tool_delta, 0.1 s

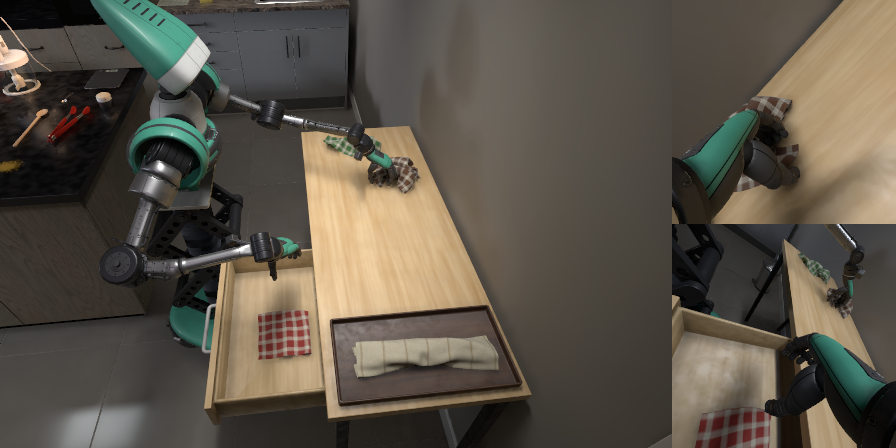R -166 943 778, 0 100 0, 31 0 95, 76, tips 15 1 124, 21 92 125, 4 93 126, -13 92 122, -28 94 107. L 174 987 1236, 0 100 -1, -99 0 12, 50, tips 15 -14 125, 21 -79 125, 4 -79 125, -12 -80 122, -28 -82 109. Base. Camera 1863, 0 70 71, 100 0 0

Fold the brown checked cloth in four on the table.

R500500500500500500499t500500500i500500500m500500500r500500500l500500500 L500501503500500500499t500500500i500500500m500500500r500500500l500500500 B500500500
